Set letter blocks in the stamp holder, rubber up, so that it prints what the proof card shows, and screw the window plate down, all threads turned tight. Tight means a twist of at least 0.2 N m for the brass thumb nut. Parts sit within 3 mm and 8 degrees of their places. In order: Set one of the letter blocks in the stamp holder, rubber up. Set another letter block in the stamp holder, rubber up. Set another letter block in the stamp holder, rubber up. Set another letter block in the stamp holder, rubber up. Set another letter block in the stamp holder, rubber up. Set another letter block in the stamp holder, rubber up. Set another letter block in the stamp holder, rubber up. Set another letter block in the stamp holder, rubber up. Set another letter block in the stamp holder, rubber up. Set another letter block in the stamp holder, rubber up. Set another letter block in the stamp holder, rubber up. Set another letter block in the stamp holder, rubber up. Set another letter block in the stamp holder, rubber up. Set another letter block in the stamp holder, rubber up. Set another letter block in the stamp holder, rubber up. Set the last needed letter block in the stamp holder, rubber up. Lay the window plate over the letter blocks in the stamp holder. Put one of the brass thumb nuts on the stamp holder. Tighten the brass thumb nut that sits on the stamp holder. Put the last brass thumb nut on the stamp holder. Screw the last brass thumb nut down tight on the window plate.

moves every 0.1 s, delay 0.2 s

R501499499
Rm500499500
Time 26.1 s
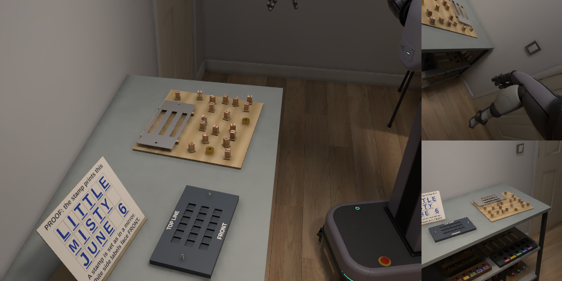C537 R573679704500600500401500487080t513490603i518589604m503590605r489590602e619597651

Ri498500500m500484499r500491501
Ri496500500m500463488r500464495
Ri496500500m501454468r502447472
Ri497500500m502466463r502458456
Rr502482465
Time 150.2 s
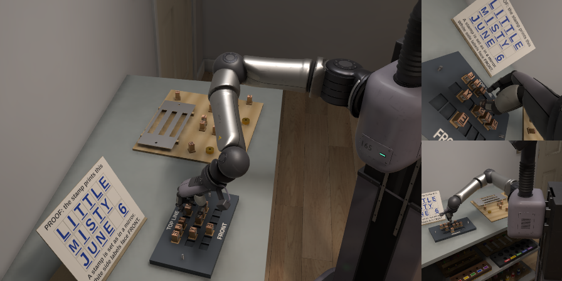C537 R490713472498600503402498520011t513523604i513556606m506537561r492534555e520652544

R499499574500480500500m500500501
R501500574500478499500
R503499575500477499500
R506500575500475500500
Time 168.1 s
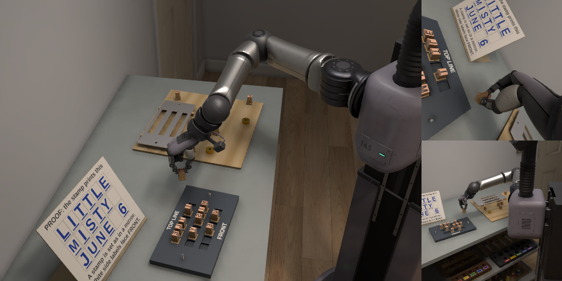C537 R484710498501600500400501493004t513527604i513549606m506538553r492536547e536655569

R512512455500517500500
R509517473500510500500
R505518488e495510484
R502513497
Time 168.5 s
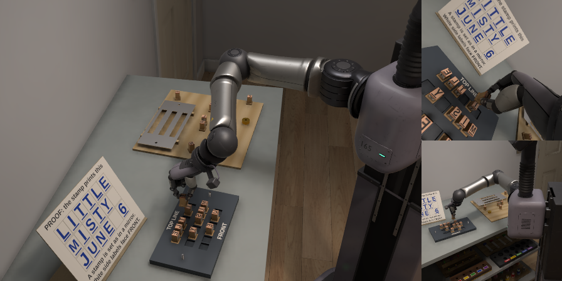C537 R487712474500600500403500526004t513527604i513549606m506538553r492536547e519657542

R501507500
hold
R501500499
hold
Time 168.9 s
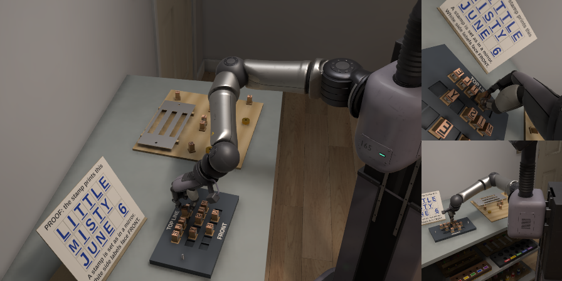C537 R488717473500600500404500529004t513527604i513549606m506538553r492536547e519659540

hold
hold
hold
R502499500
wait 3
R501502500501501503500
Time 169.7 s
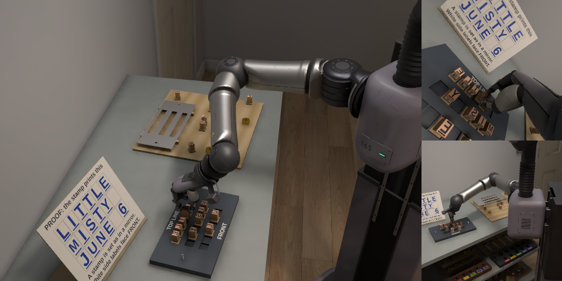C537 R488717473500600500404500528004t513527604i513549606m506538553r492536547e519659540

R501504499502503505500
R502506499
R501506499
R501507499500500501500
R501506499
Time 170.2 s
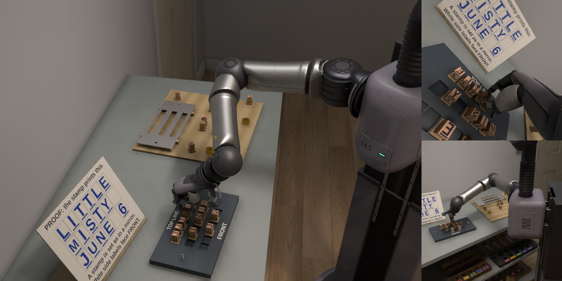C537 R488718473496600502405496531004t513527604i513549606m506538553r492536547e518660539

R501505500
hold
hold
hold
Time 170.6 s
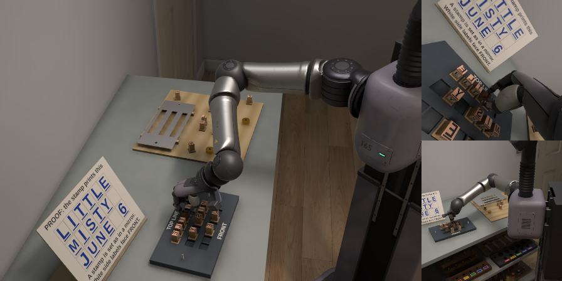C537 R488721473495600502405495531004t513527604i513549606m506538553r492536547e518661539

Rt502511497i502489496
Rt501504499i501496499
Rt500499500i500501500
R501500499t500498500i500502500
Rt500497500i499503500
Rt500496500i499504500
Rm500500501
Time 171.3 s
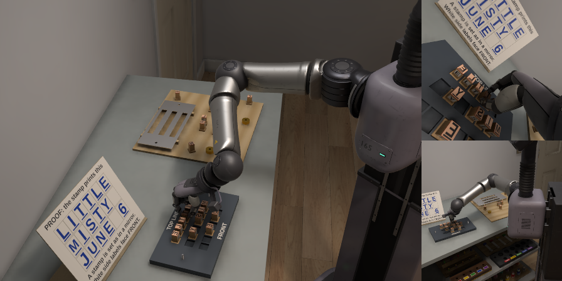C537 R488721473496600502405495531007t513525604i514551606m506538553r492536547e518661538

Rt500499500i500504499m500500502r500499504
Rt500501500i500502499m500499506
Rt500501500m500499503r500499505
R501497500m500499506r500499504
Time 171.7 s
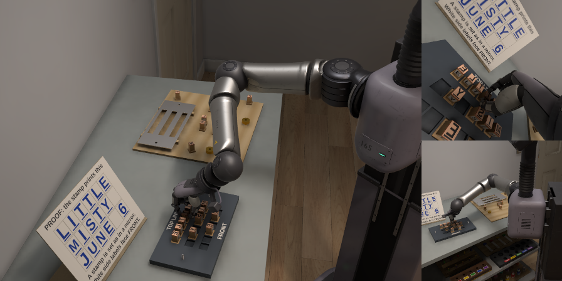C537 R488721473496600502405495531012t513522604i513556605m506538554r492535549e518661538

R501487501r500499504
R499476506500498500500m499500504
R491475524500489500500
R483480545500480500500
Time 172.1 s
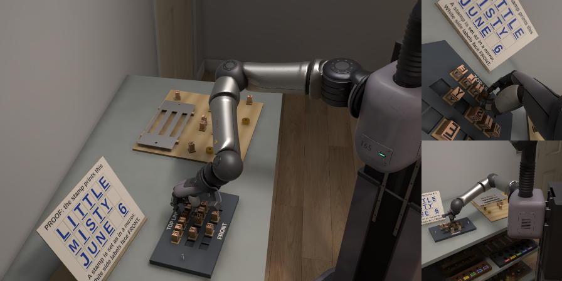C537 R488720473496600502405495530011t513523604i513556605m506536560r492534554e518660539

R481489562500473499500m500500501
R483495570500470499500
R489497572500468499500
R495499572500467499500
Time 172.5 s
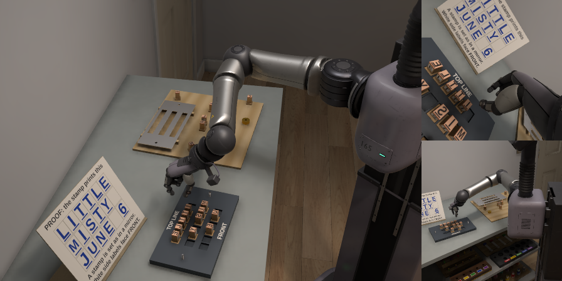C537 R483713486496600501401496511011t513523604i513557605m505536562r492534555e526656556

R503499573500467499500
R509499573500467499500
R515498570500469500500
R519498566500470501500e552488519
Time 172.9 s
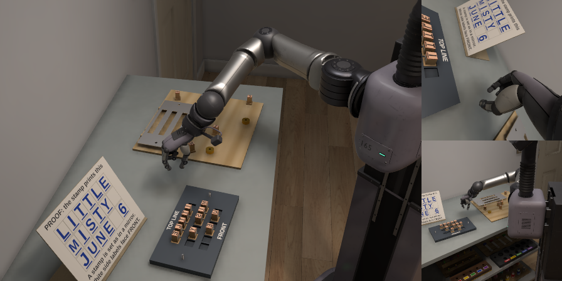C537 R480713512499600499404498471011t513523604i513557605m505536562r492534555e548654579

R525498564501471501500
R530499563501471500500
R537499561501471499500
R542499557500471499500
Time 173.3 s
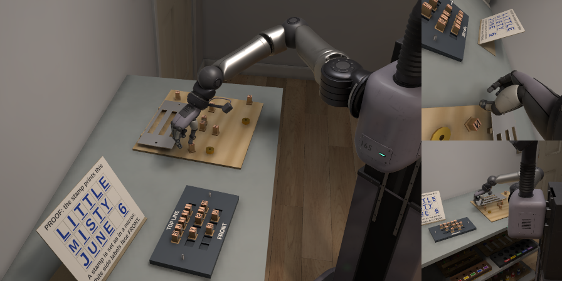C537 R488712540499600500424499435011t513523604i513557605m505536562r492534555e572652588

R541499551500474499500
R538500543500478500500
R527505530501484500500
R516510517501490499500
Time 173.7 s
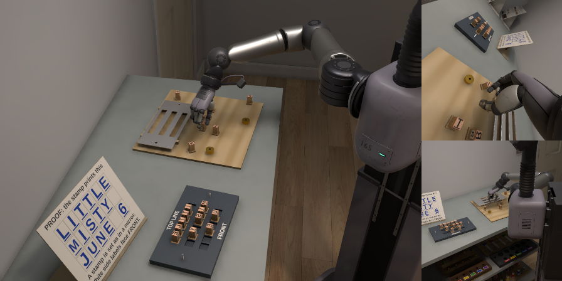C537 R502712561499600499449499414011t513523604i513557605m505536562r492534555e585656590

R507511507e500506500
Re498505500
hold
R500500499
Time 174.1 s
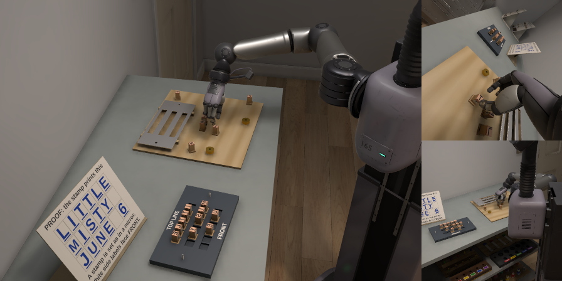C537 R508715567500600500459500409011t513523604i513557605m505536562r492534555e587658590

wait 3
R500499498
hold
R500503498
R500507498
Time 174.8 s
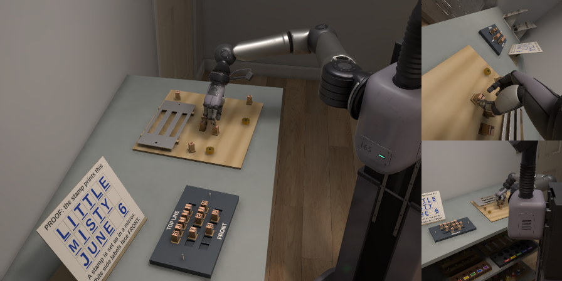C537 R508716567500600500460500409011t513523604i513557605m505536562r492534555e587659590

R499511498
R500513498
R500511499
R500508499
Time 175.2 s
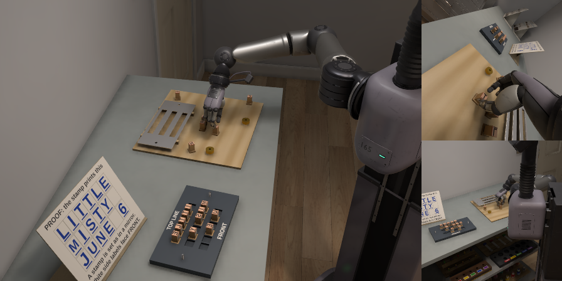C537 R508719567500600500459500409011t513523604i513557605m505536562r492534555e587659590

hold
hold
hold
hold
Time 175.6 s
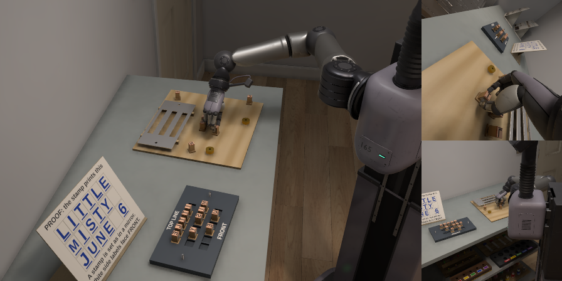C537 R508721567500600500460500409011t513523604i513557605m505536562r492534555e586660590

hold
hold
R499500498
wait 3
Rt500502500i500498500
Rt500504500i500496500
hold
Rt500503500i500496500
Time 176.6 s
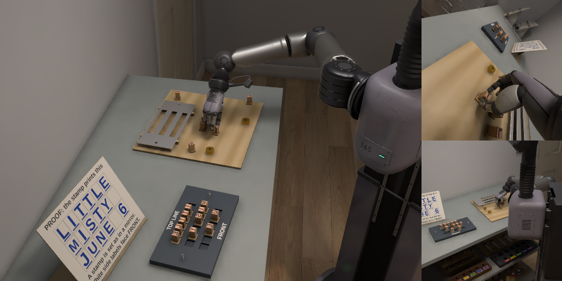C537 R507722567500600500459500409010t513523604i513556605m505536562r492534555e586660590

Rt499503500i500496500
Rt499503500i500496500
Rt500502499i500497499
Rt501508497i501492497m500500498r500500498
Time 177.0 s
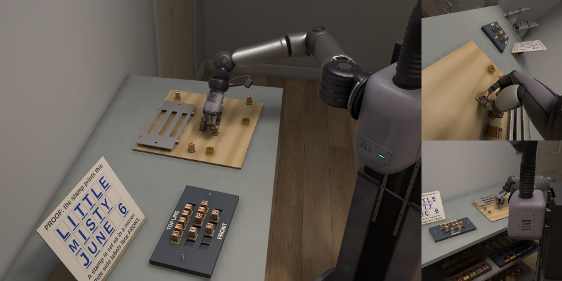C537 R507722567500600500459500409005t513527604i513552606m505536562r492534555e586660590

R500499499t502513495i502487495m500500497
R500489499t502513496r500500497
R500476497t502513496m500500497
R492469485500503500500r500500498
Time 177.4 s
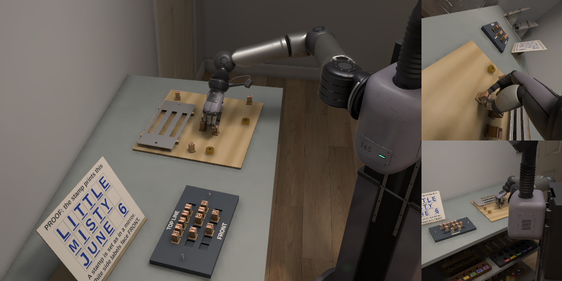C537 R507722567500600500459500409003t513528604i513550605m505537561r492534554e586660590

R480469468500507500500m500500497r500500498
R469478452500511500500r500500498
R463489441500514500500
R463496434500517501500m500500498r500500498e460490495
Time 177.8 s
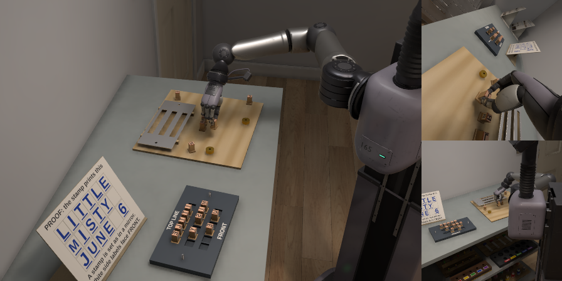C537 R503711561500600500455500411003t513528604i513550605m505537557r492534551e582655590

R466499431500519501500e457489492
R471499428500522501500e455490489
R476499426500524501500m500500498r500501499
R482499424499526501500
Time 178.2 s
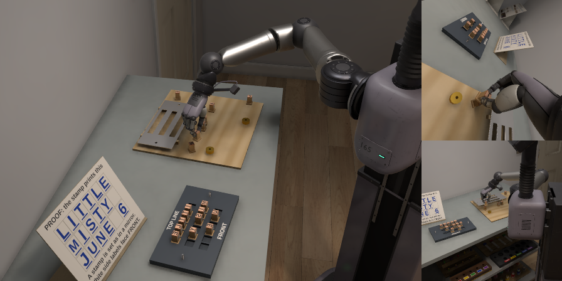C537 R492710541500600501439501420003t513528604i513551605m505537555r492534549e571652588

R488500423499529501500
R494499423499532501500m500501499r500501499
R499498424499534501500
R505497424499536502500
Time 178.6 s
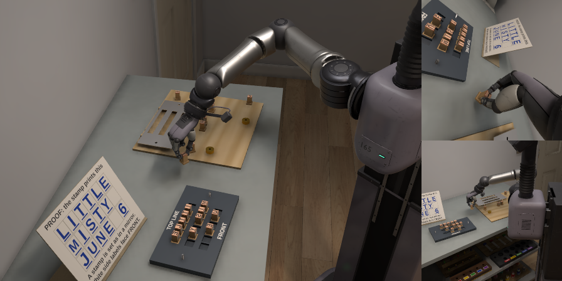C537 R485710515501600501418501442003t513528604i513551605m505537553r492535548e553651582

R512498425499538501500
R519498427500539501500
R524499432500538501500e454517416
R523505444500532501500e469518427
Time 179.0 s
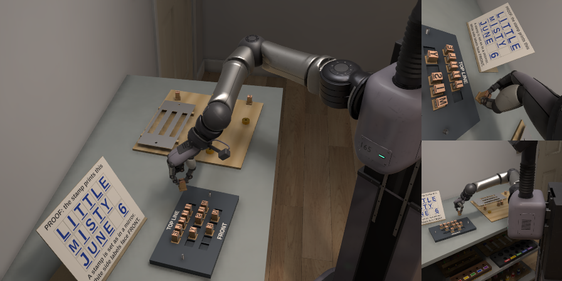C537 R486710488501600500402501482003t513528604i513551605m505538553r492536547e531657564

R520513459500524501500
R513517477500514500500
R507518490500507500500
R502513498
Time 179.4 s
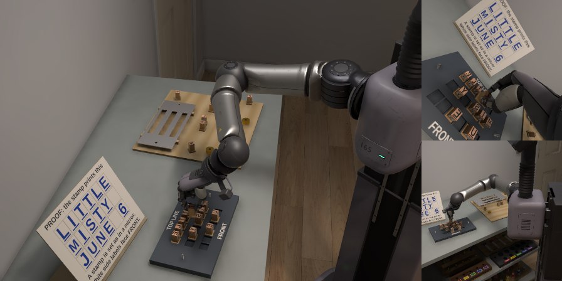C537 R494713465500600500403500525003t513528604i513551605m505538553r492536547e518664534

R501507500
hold
hold
hold
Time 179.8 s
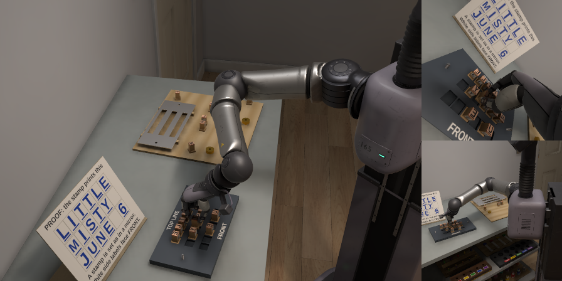C537 R494717464500600500404500528003t513528604i513551605m505538553r492536547e518665533

hold
hold
R502499500
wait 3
R501502500500501502500
R501504500501502503500
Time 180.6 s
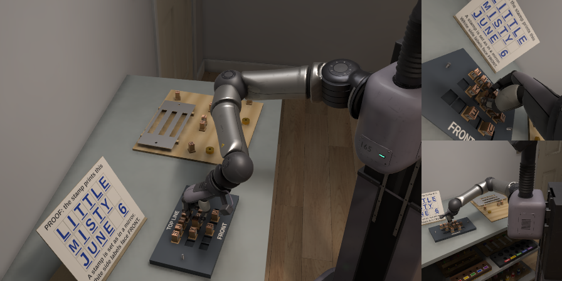C537 R495717464500600500404500528003t513528604i513551605m505538553r492536547e518665533

R502506500
R501506499
R501507500
R501507500
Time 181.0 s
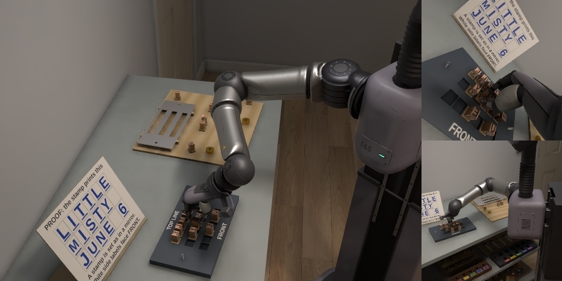C537 R495719464498600501405498530003t513528604i513551605m505538553r492536547e518666532

R501505500
hold
R501501499
hold
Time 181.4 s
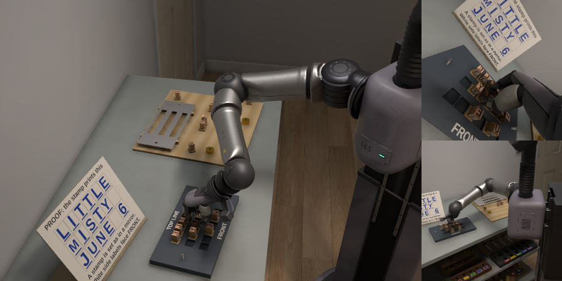C537 R495721464498600501405498530003t513528604i513550605m505538553r492536547e518667532

hold
Rt501506498i501494498
Rt500499500i500499500
Rt500498500i500501500
Rt500497500i500503500
hold
R501499500
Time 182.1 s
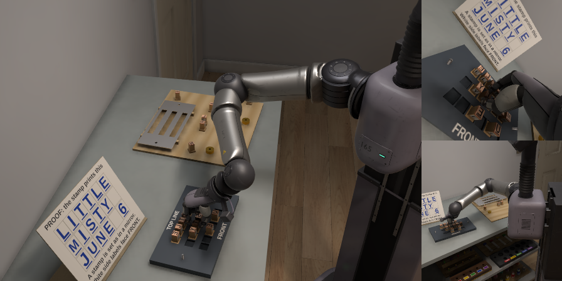C537 R495721464498600501405498530006t513526604i513552605m505538553r492536547e518667532

Rt500499500i500502500m500499503r500499503
Rt500498500m500498504r500498505
R501492500m500499506r500498505
R501479501500499500500m500500503r500499505
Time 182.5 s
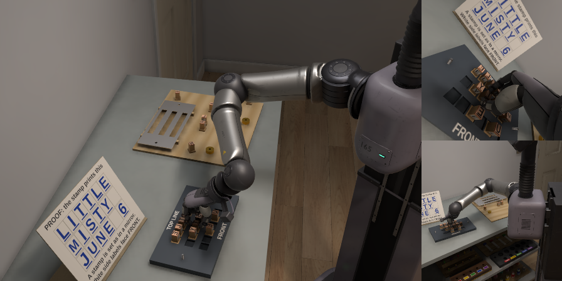C537 R495721464498600501405498530009t513524604i513555605m505537554r492535549e518667532

R496468514500494500500t500499501m500500502
R490464534500485500500m500500502e512483551
R484466555500477500500
R483471567500472500500m500500502r500500501
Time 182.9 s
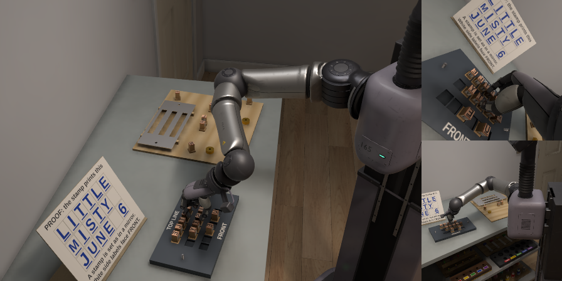C537 R493712469498600500403498523011t512522605i513556605m505536559r492533555e519662540

R484476572500470500500m500500502
R486480573500469500500
R489484574500468499500
R492488576501467499500m500501501
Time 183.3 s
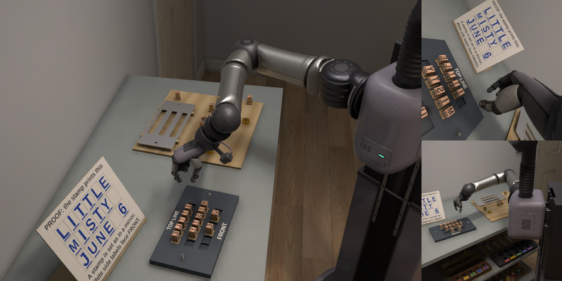C537 R487704491498600500400498492011t512522605i513556605m505536561r492533555e530657562

R496492577501467500500
R499495576500468501500
R502498575500468501500
R505502575500468500500
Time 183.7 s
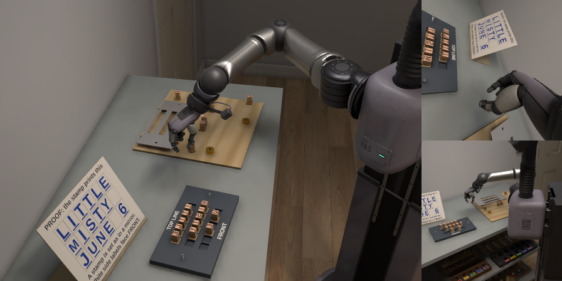C537 R485701521500600500414500449011t512522605i513556605m505537562r492533555e559651585

R509507574500467500500
R514511573500466500500
R518515571500466500500
R522518570500467500500
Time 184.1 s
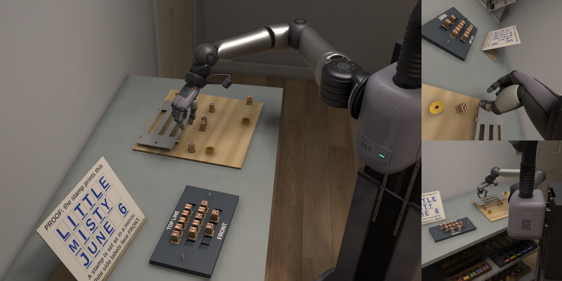C537 R488703549500600500440500420011t512522605i513556605m505537562r492533555e571655588

R523519565500469500500
R522519558501473500500
R518518545501478500500
R512519528501486500500
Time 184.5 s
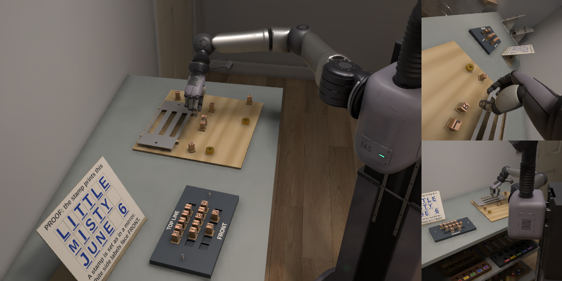C537 R495709571500600499470499405011t512522605i513556605m505537562r492533555e572658588

R506516514501492500500
R503510505
R501504500
hold
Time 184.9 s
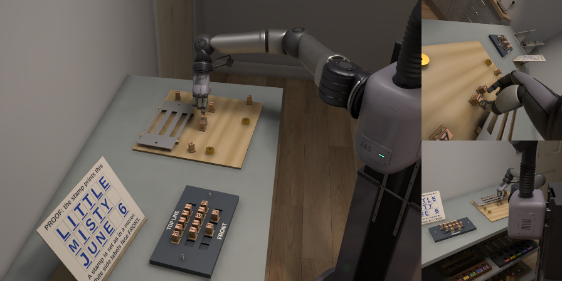C537 R499715581500600499487499401011t512522605i513556605m505537562r492533555e569660588

hold
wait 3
R499499498
hold
hold
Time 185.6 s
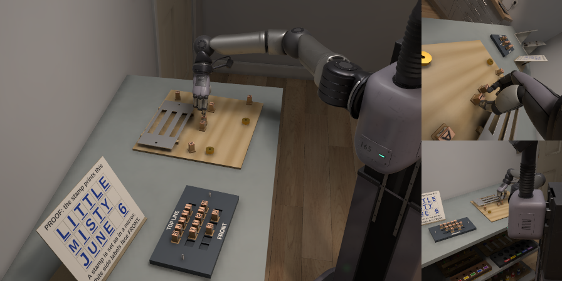C537 R499716581500600500487500401011t512522605i513556605m505537562r492533555e569660588

R500500498
hold
hold
R500504499
R500508500500501500500
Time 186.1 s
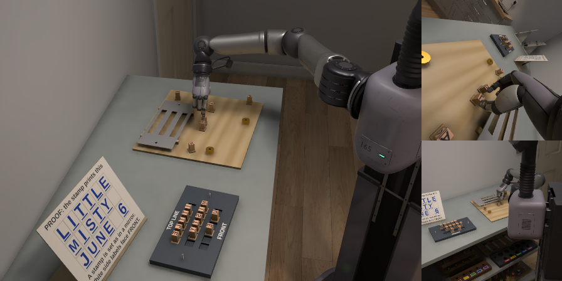C537 R498716581500600500487500401011t512522605i513556605m505537562r492533555e569660587

R500512500
R501512499
R501510499
R500507499
